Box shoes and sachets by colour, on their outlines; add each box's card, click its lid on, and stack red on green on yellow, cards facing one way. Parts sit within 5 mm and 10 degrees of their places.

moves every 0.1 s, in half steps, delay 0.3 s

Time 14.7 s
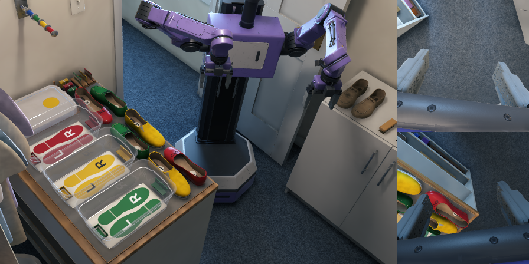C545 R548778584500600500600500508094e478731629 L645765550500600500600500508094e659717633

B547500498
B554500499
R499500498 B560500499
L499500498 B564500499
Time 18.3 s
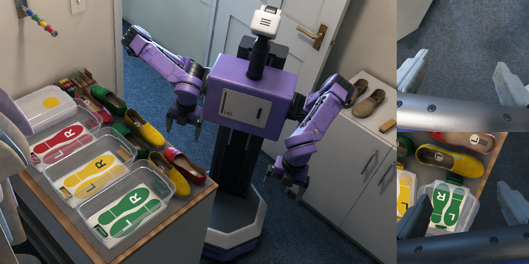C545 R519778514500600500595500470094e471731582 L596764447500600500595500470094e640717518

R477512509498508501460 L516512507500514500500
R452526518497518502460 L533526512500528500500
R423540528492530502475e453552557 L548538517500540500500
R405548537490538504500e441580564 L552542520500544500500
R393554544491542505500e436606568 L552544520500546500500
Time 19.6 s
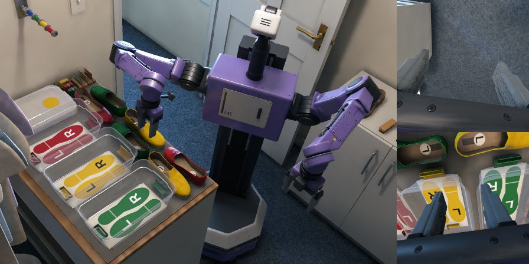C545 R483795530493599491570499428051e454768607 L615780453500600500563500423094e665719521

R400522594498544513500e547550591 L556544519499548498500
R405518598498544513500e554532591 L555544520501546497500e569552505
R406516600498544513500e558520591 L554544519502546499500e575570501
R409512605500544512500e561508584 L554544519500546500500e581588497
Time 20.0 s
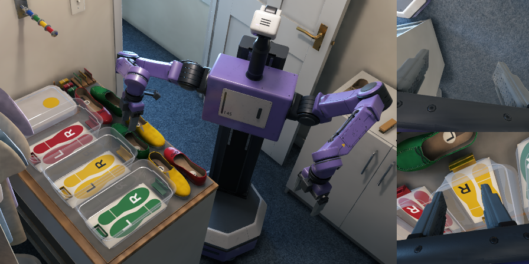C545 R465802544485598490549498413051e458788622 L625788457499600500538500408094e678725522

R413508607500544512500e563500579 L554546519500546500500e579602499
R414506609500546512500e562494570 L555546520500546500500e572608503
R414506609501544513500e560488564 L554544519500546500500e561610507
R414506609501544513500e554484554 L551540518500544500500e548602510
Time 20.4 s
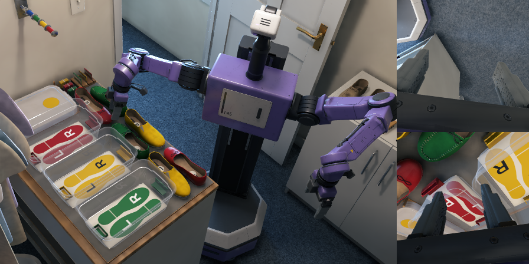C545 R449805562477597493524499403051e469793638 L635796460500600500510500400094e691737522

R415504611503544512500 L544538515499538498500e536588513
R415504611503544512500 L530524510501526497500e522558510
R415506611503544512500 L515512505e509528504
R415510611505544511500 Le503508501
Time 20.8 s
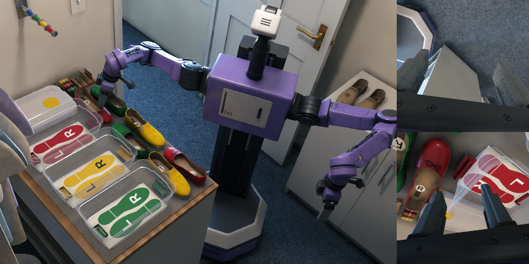C545 R434806581469595501496500400051e479792649 L644804464499600500481500402094e703756523

R416516608504544510500 L498500501500500500500
R417524605506544510500
R419536601506544510500 L500500500
R421552593506544510500e494534483
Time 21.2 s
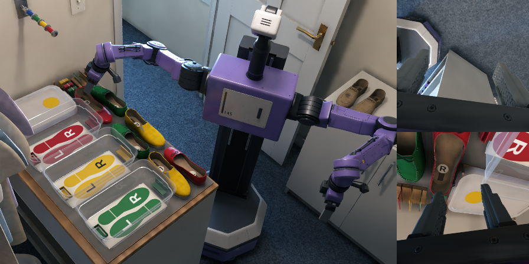C545 R419807600464593511469500405051e485795653 L648807465500600500470500405094e706764525

R425564581506542510500e489534478
R437566562508536509500e490528480
R453558543507528507500
R472536524
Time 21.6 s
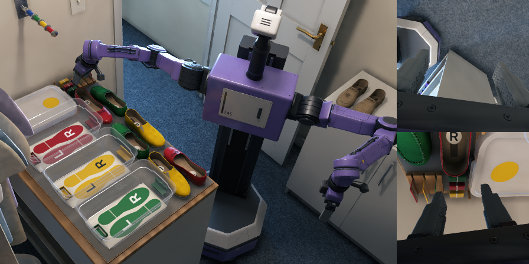C545 R405813618464590524445500417051e485799651 L648807465500600500470500405094e706764525

R487516510502508503500
hold
hold
hold
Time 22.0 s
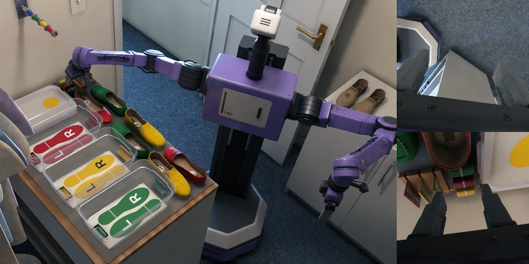C545 R395824627466588533430500428051e483803648 L648807465500600500470500405094e706764525

R488512512
R477526524500498500500
R466540533
R464546534
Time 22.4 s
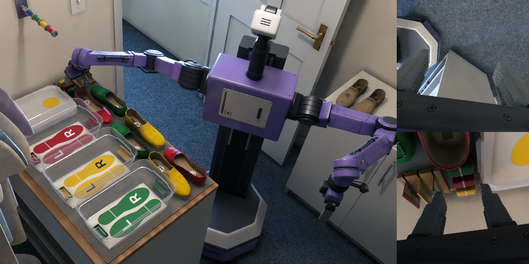C545 R395825628466588534429500429051e483803648 L648807465500600500470500405094e706764525

R469548530e498512492
R477546524e500514493
R481544519
R484540517
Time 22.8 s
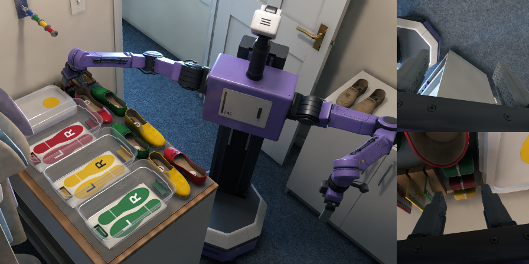C545 R389832633466588534430500429051e482804648 L648807465500600500470500405094e706764525

R490528511
R496514505500500500491
R498502501
R500498500
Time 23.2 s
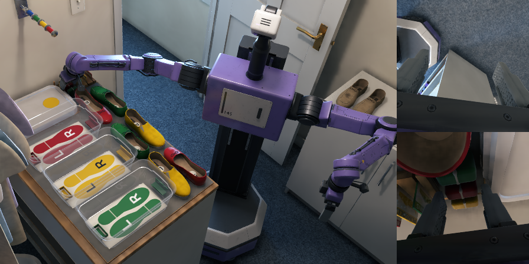C545 R386839637466588534430500429051e482805646 L648807465500600500470500405094e706764525

hold
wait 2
R503474498
R505450497498498501500
R509428492498492501500e498492504
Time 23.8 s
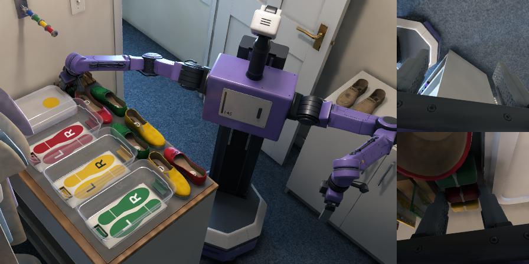C545 R385840637466588534430500429045e482805646 L648807465500600500470500405094e706764525

R513420487500484500500e500494504
R519416481500472500500e506498506
R523416472500462500500e507496507
R524420462500456500500
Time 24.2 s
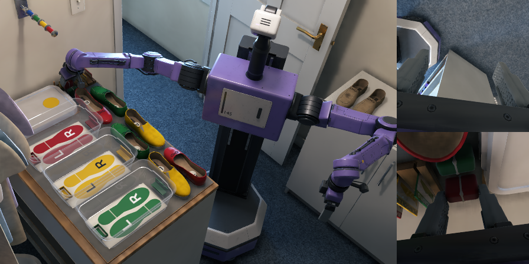C545 R386833637465588533431499428045e482804647 L648807465500600500470500405094e706764525

R521426450500454500500
R518440433500454500500
R512454420500456500500e486494492
R507470411502456499500e482498485
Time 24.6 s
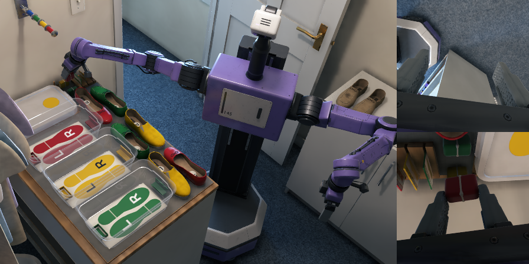C545 R390818632459588525448499415045e483804648 L648807465500600500470500405094e706764525

R504482406502456499500e478496483
R500490404500454500500e479500480
R500494401497454499500
R499496402499454498500
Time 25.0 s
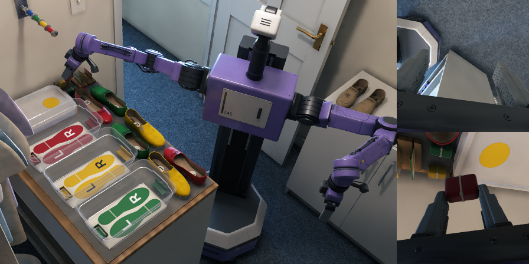C545 R392809619453588512473500404045e481802647 L648807465500600500470500405094e706764525

R500496401500456500500
R501494403500456500500
R501494403498454501500e473496472
R501494403498454501500e471496468
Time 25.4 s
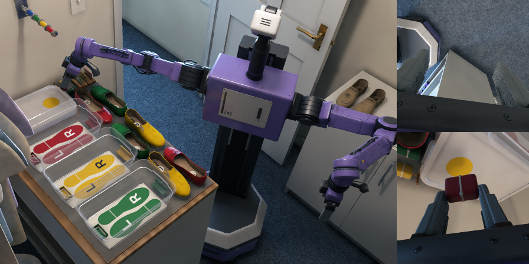C545 R392808601452588499502500400045e477802644 L648807465500600500470500405094e706764525

R501494403500454500500e470494467
R501494403500456500500
R501494403500456500500
R502498405498454501500
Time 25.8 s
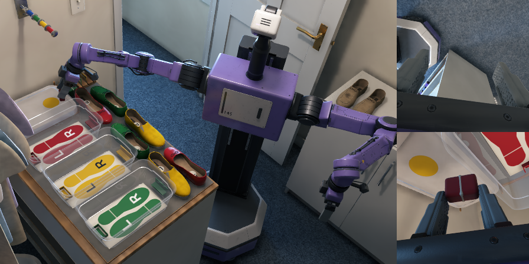C545 R392807584454588486529500404045e472800639 L648807465500600500470500405094e706764525

R502502405498456501500
R497508403498462501500
R491520402500470500500
R479542405500480500500
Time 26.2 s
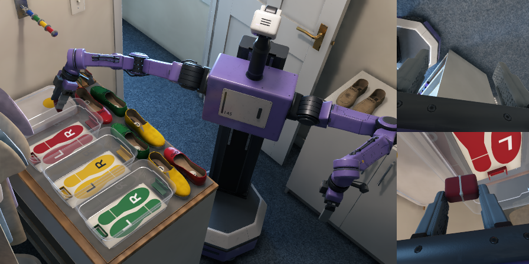C545 R393806566460588474555500416045e467797633 L648807465500600500470500405094e706764525

R466564410
R455576419
R449580428
R444576436
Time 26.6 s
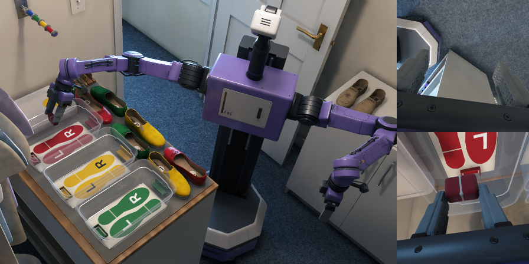C545 R391809548466588466571500429045e461791626 L648807465500600500470500405094e706764525

R444570443
R448562450498502501500
R456550459
R471530476
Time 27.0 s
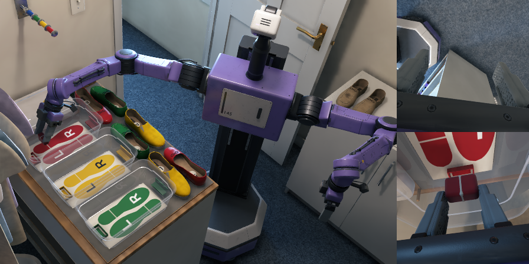C545 R383823535467588466572500430045e456782616 L648807465500600500470500405094e706764525

R487514490
hold
hold
hold
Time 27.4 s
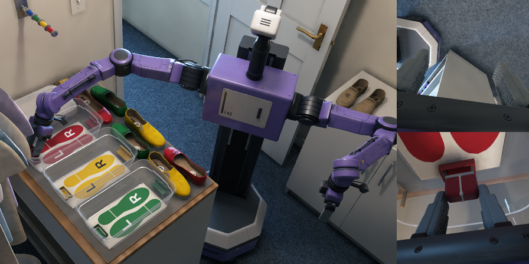C545 R375832527467588466571500430045e453774604 L648807465500600500470500405094e706764525

R493504497501500502500
R490510495
R491520496
R496528500
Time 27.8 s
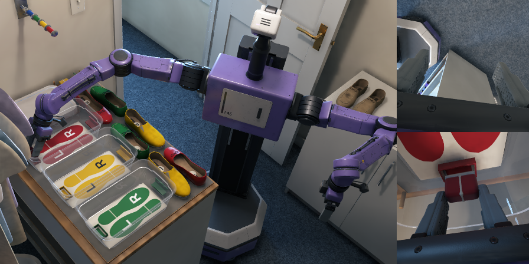C545 R374833526466588466571500430045e453774603 L648807465500600500470500405094e706764525

R499532503
R502528503
R501518502
hold
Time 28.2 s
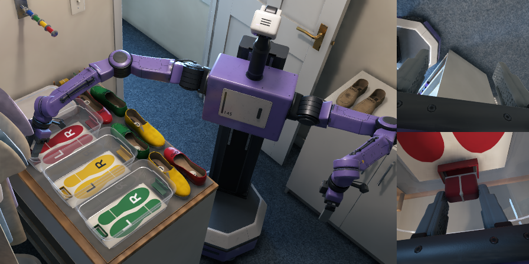C545 R373836526466588466571501430045e453774600 L648807465500600500470500405094e706764525

hold
hold
R500500500500500500508
hold
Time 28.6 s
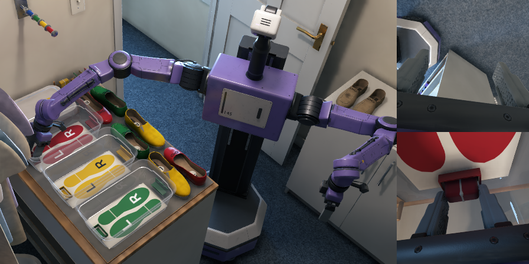C545 R373840526466588466571501430045e453774600 L648807465500600500470500405094e706764525

hold
R503494501
R511474510
R519452519500502500500
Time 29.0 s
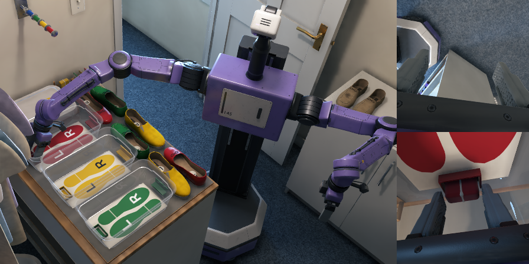C545 R373840526466588466571501430053e453774600 L648807465500600500470500405094e706764525

R528428530500508500500
R534414536502516499500
R534404540502528499500
R535402546500538500500
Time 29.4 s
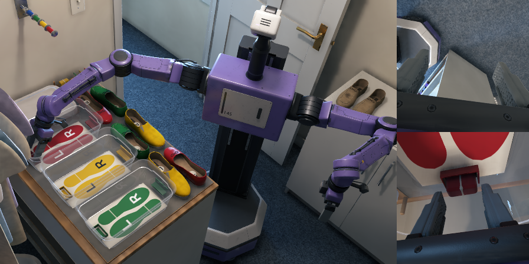C545 R375834528465588466571501429053e453775604 L648807465500600500470500405094e706764525

R542410557500544500500
R548424571500546500497
R556446583502548499500
R560466594502548499500
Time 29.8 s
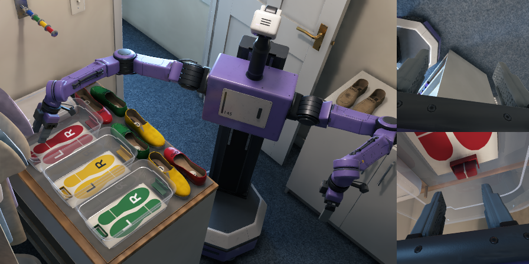C545 R382818535460588473557500418053e455781614 L648807465500600500470500405094e706764525

R563484600502546499500
R564496601502546499500
R566502603502546499500
R566502603502546499500
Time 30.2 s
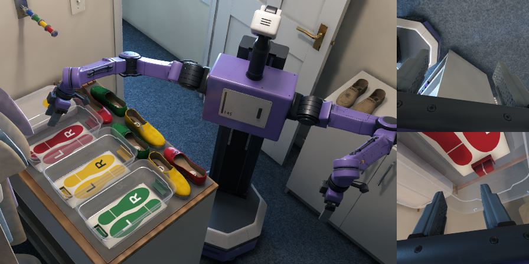C545 R392808550454588485532500405050e459789623 L648807465500600500470500405094e706764525

R566502603502546499500
R566504603502546499500e548518555
R560508606502548499500e552512557
R551512610501548497500
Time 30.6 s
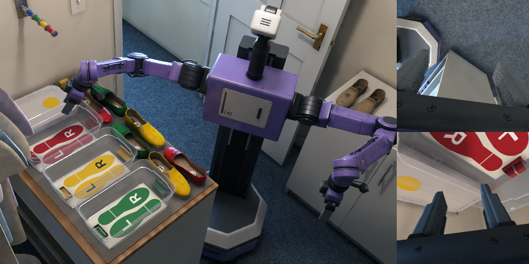C545 R403808568451587498505500400050e467797633 L648807465500600500470500405094e706764525

R532520614501546497500e559488562
R512528615501546497500
R487538609502546499500
R467544603502546499500
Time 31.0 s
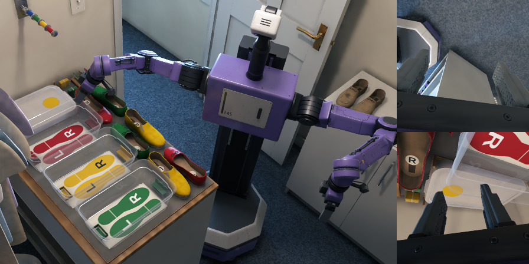C545 R413809587453587511476500403050e476800643 L648807465500600500470500405094e706764525

R452548598502546499500
R446548592500544500500e505516497
R450544580500540500500e498514492
R460534565500532500500e494512490
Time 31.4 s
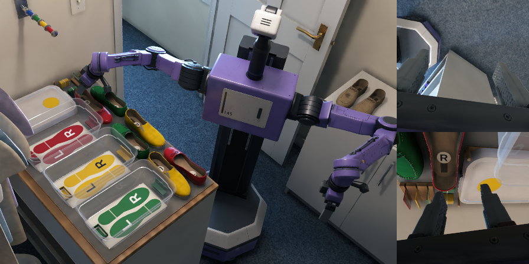C545 R411816606458588524450500414050e485800651 L648807465500600500470500405094e706764525

R475522539501520502500
hold
hold
hold
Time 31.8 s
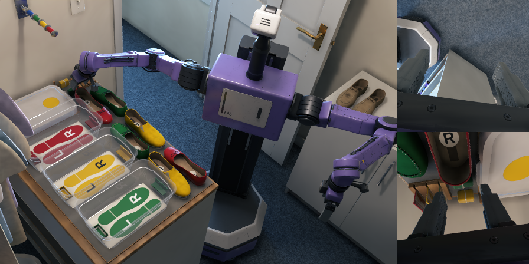C545 R402824620466588533431500428050e485802650 L648807465500600500470500405094e706764525

hold
hold
R487512513499498498500
R475524525
R464536534499496498500
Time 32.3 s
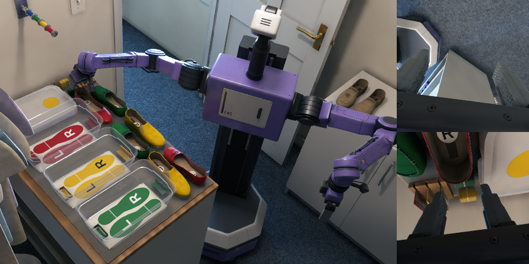C545 R402824621466587534429500429050e485803650 L648807465500600500470500405094e706764525

R463540535
R469544530
R477544524e503516493
R481544519e503516493
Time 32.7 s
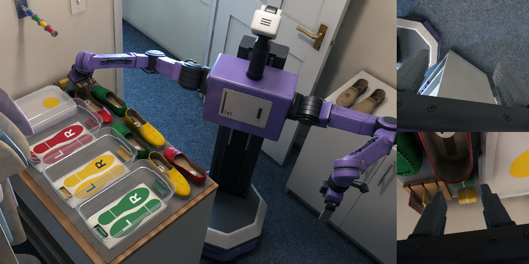C545 R398828625466588533430500428050e485804649 L648807465500600500470500405094e706764525

R484540517e502512496
R490526511e502506499
R496512505500500500492
hold
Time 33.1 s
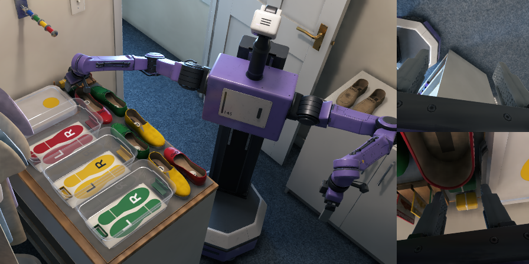C545 R393836630466588533431500428050e485806648 L648807465500600500470500405094e706764525

R500498500
hold
hold
hold
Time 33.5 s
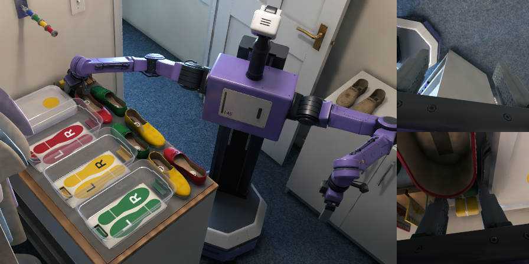C545 R392839631466588533431500428045e485807648 L648807465500600500470500405094e706764525

hold
R502474499501498502500
R504448495
R512420488501494502500e495486503
R519406481500486500500e495486503
R531396470500478500500e497484507
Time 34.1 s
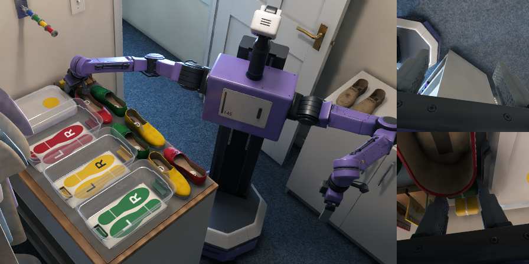C545 R392838631466588533431500428045e485807648 L648807465500600500470500405094e706764525

R540394454500470500500e499478510
R550406429500466500500e496474509
R556426407502466499500e493470507
R560456388502466499500e488470503
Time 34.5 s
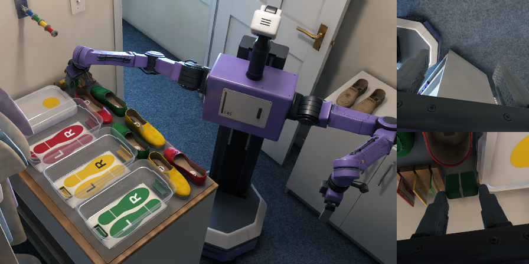C545 R395822628463588530437500423045e484804649 L648807465500600500470500405094e706764525

R558480377502466499500e485476498
R560494372499464498500e481480493
R559498370499464498500e474482485
R560498369499464498500
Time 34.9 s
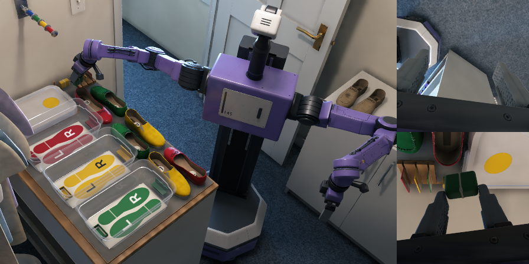C545 R404808613457587523454500411045e483799650 L648807465500600500470500405094e706764525

R560500369499464498500
R560500369499464498500
R560500369499464498500
R560498369499464498500
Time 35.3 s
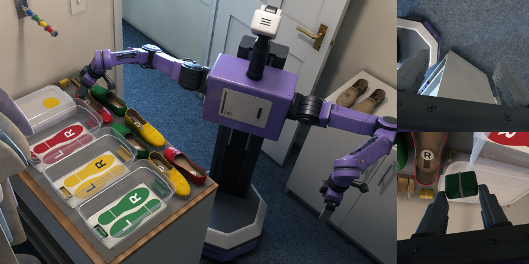C545 R415807590453587513474501403045e479796648 L648807465500600500470500405094e706764525

R560498369499464498500
R560498369499464498500
R560498369499464498500
R562500368499464498500
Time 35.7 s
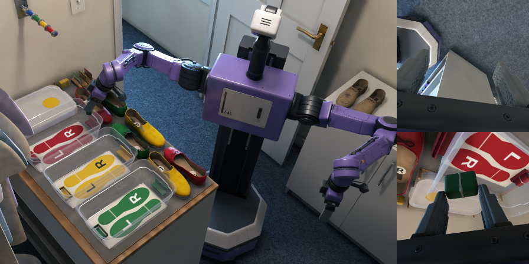C545 R425806567452587503496501400045e470790641 L648807465500600500470500405094e706764525

R563498370499464498500
R561498371500464500500
R561498371500464500500
R562498368497464499500
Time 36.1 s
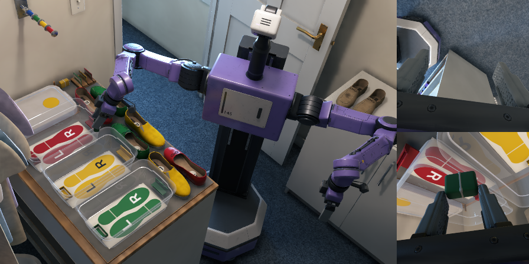C545 R436806544453588492518501402045e461783628 L648807465500600500470500405094e706764525

R563498370497464499500
R563496370497464499500
R563498370500464500500
R563498370499464498500
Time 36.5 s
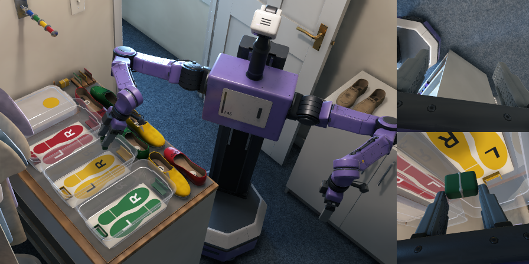C545 R447806521455588483539501408045e454776611 L648807465500600500470500405094e706764525

R560500369497464499500
R553510369497468499500
R544522370498474501500
R526544374498482501500e529506398
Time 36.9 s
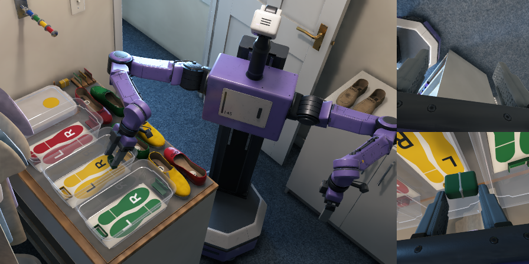C545 R458805498461588474558501418045e453768591 L648807465500600500470500405094e706764525

R505562382
R482576398
R464580412497500499500
R451578424
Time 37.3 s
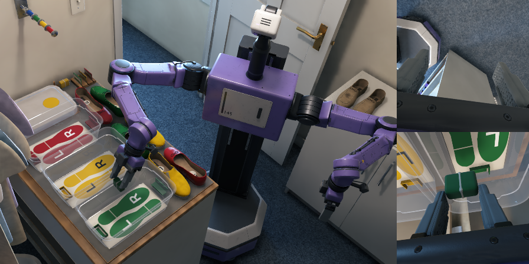C545 R466809475465588468570501429045e457765572 L648807465500600500470500405094e706764525

R445574433e527536448
R447566444e525536457
R453556454e524532462
R468534470e515522479
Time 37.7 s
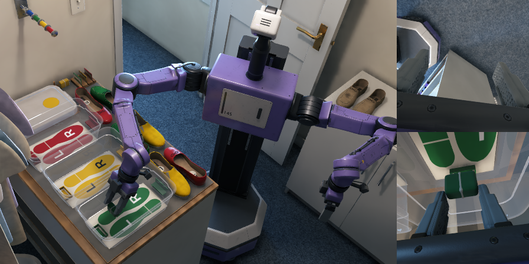C545 R461822458466588467571501429045e463770558 L648807465500600500470500405094e706764525

hold
hold
hold
hold
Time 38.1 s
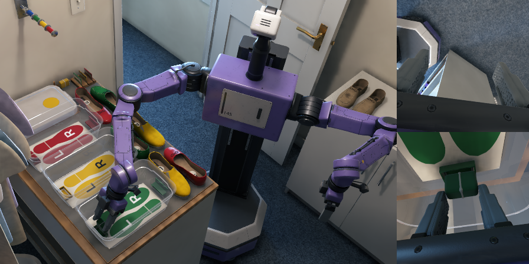C545 R453833449467588467571500430045e467775551 L648807465500600500470500405094e706764525

R492506495
R486510492503500501500
R487516494
R493520497
